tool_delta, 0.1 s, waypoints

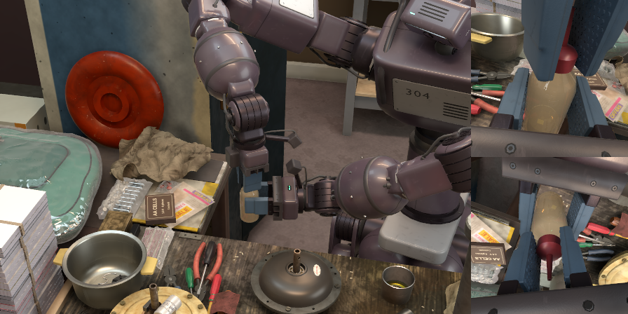R 17 882 1196, 1 100 0, 36 0 -93, 23. L 19 928 1196, -100 1 2, 2 0 100, 41. Camera 1072, -1 56 83, 100 1 0

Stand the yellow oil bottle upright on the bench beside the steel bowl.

R500500500500500574497 L500500500500500500498
